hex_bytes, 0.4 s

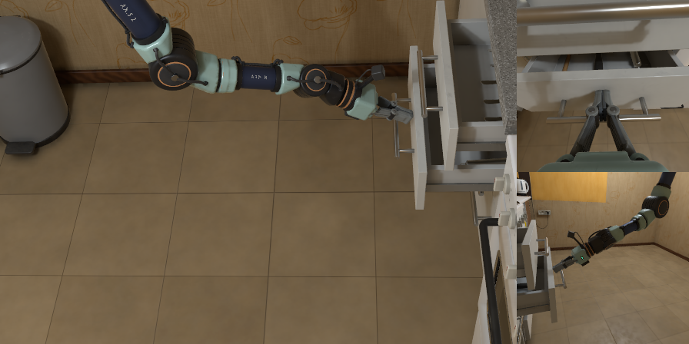R 191 1409 1308, 87 48 -6, -7 0 -100, 0. Base. Camera 1472, -7 77 64, 100 9 0

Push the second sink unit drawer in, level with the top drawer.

8F47FB9B1800800800FFF800800800
